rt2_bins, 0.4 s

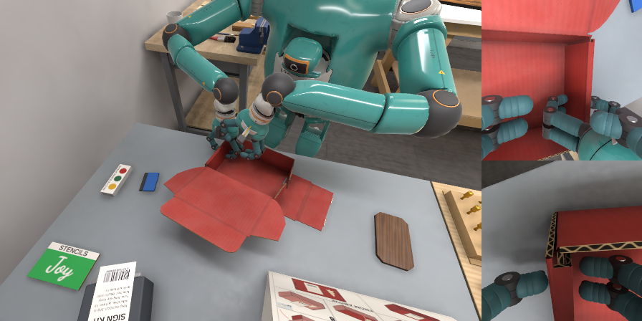R 434 -104 19, 14 3 -99, -8 100 2, 24, tips 0 -20 129, 12 22 131, -12 21 131. L 463 -36 124, 11 -39 -91, 4 -92 40, 48, tips 0 32 130, 12 -31 131, -12 -36 134. Base. Camera 830 215 607, -54 -34 -78, -56 83 2

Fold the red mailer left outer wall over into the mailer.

0 127 131 168 127 129 128 143 128 121 133 128 139 138 128 138 139 112 205 133 150 137 128 163 128 128 129 128 128 128 128 129 127 128 128 128
